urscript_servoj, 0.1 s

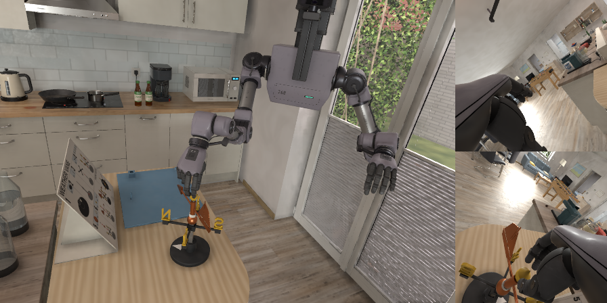R joints 39 -6 79 -3 -81 -4, 671 -213 264, 0 0 -100, 100 10 0, 26, tips 18 27 124, 23 70 126, 5 66 125, -12 43 56, -28 40 51. L joints -8 32 133 20 -50 15, 499 313 332, 54 -9 -84, -82 16 -54, 96, tips 15 12 123, 26 -105 124, 5 -106 125, -16 -106 122, -40 -102 103. Torso joints 670. Base. Camera 1372 87 765, -87 -25 -42, -33 94 11
servoj([0.6781, -0.1091, 1.3737, -0.0514, -1.4089, -0.0683]) # right
rq_move(185) # right
set_thumb([0.018, 0.027, 0.124]) # right
set_index([0.023, 0.070, 0.126]) # right
set_middle([0.005, 0.066, 0.125]) # right
set_ring([-0.012, 0.043, 0.056]) # right
set_little([-0.028, 0.040, 0.051]) # right
servoj([-0.1399, 0.5551, 2.3233, 0.3441, -0.8741, 0.2601]) # left
rq_move(0) # left
set_thumb([0.015, 0.012, 0.123]) # left
set_index([0.026, -0.105, 0.124]) # left
set_middle([0.005, -0.106, 0.125]) # left
set_ring([-0.016, -0.106, 0.122]) # left
set_little([-0.040, -0.102, 0.103]) # left
set_torso([0.670])
set_base([0.000, 0.000, 0.0000])

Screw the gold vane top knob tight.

servoj([0.7456, -0.1116, 1.4188, -0.0528, -1.5235, -0.0665]) # right
rq_move(142) # right
set_thumb([0.016, 0.019, 0.124]) # right
set_index([0.024, 0.076, 0.126]) # right
set_middle([0.005, 0.075, 0.125]) # right
set_ring([-0.012, 0.040, 0.063]) # right
set_little([-0.028, 0.039, 0.055]) # right
set_base([0.000, 0.000, -0.0001])
